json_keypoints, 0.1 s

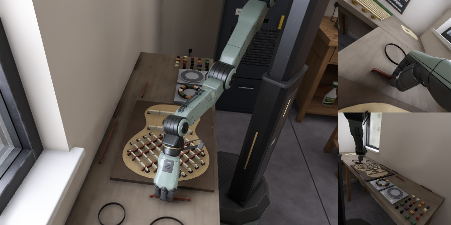R -66 732 20, 0 0 -100, -47 88 0, 0, tips 19 46 148, 22 66 150, 8 52 85, -14 48 75. Base. Camera -423 1206 865, 50 -61 -61, -75 -66 5
{"arm": {"points": [-66.5, 731.6, 139.7, -61.5, 723.2, 19.6, -70.9, 740.9, 19.7], "thumb": [19.2, 46.0, 148.1], "index": [21.9, 66.2, 150.1], "middle": [8.1, 52.2, 85.1], "ring": [-13.6, 48.5, 75.1]}, "base": [0.0, 0.0, 0.000]}

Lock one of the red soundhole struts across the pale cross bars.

{"arm": {"points": [-66.5, 731.9, 147.9, -61.5, 723.6, 27.8, -70.9, 741.2, 27.9], "thumb": [20.0, 53.5, 145.8], "index": [22.8, 59.0, 147.8], "middle": [8.1, 52.1, 81.1], "ring": [-13.6, 49.0, 72.1]}, "base": [0.1, 0.0, 0.000]}
